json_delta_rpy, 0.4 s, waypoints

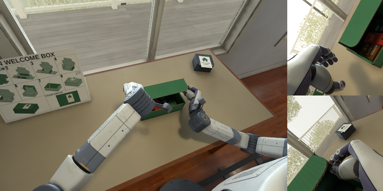R 570 -83 146, 94 25 -24, 26 -97 0, 0, tips 16 40 125, 24 54 126, 6 55 125, -10 43 56, -22 42 51. L 531 218 215, 20 17 -96, -89 45 -10, 52, tips 15 -13 124, 21 -80 125, 4 -80 125, -12 -81 122, -28 -83 109. Base. Camera 178 357 775, 52 -28 -80, -37 -93 9

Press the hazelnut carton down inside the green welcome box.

{"right": {"position": {"x": -4.7, "y": 0.3, "z": -7.8}, "rotation": {"roll": 0.1, "pitch": 0.1, "yaw": 1.0}, "grip": 0.01, "thumb": {"thumb_x": 0.9, "thumb_y": 13.0, "thumb_z": -4.5}, "index": {"index_x": -2.8, "index_y": -10.9, "index_z": -4.2}, "middle": {"middle_x": -0.2, "middle_y": -2.5, "middle_z": -1.0}, "ring": {"ring_x": 0.6, "ring_y": -1.2, "ring_z": 1.1}, "little": {"little_x": 0.6, "little_y": 0.1, "little_z": 0.5}}, "left": {"position": {"x": 28.1, "y": -60.8, "z": 21.7}, "rotation": {"roll": -7.1, "pitch": 12.2, "yaw": 12.7}, "thumb": {"thumb_x": -0.1, "thumb_y": 1.2, "thumb_z": 0.2}, "index": {"index_x": 0.0, "index_y": -0.8, "index_z": 0.1}, "middle": {"middle_x": 0.0, "middle_y": -0.1, "middle_z": 0.0}, "ring": {"ring_x": 0.0, "ring_y": 0.2, "ring_z": 0.0}, "little": {"little_x": 0.0, "little_y": 0.5, "little_z": -0.3}}, "base": {"forward": 0.0, "left": 0.6, "turn_left": 0.0}}
